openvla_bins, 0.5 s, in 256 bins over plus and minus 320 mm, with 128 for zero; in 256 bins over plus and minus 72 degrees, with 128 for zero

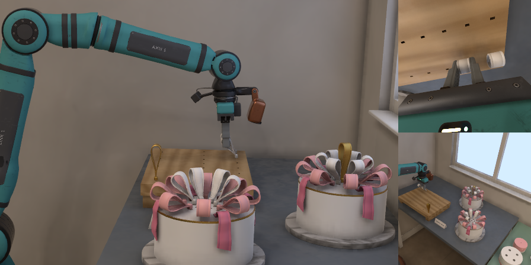R 78 28 1929, 3 98 20, 1 -20 98, 22. Base. Camera 521, 3 -98 -20

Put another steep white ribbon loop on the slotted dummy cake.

127 105 122 128 127 128 44 128 128 128
